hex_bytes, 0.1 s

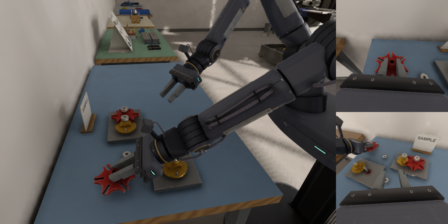R 4 325 618, -65 57 -50, -61 0 79, 36. L -123 402 348, -86 50 -9, -10 0 99, 22. Camera 465, 1 53 85, 100 -2 0

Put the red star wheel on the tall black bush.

800800800800800800ACE7F08996F87D27FF817FFC
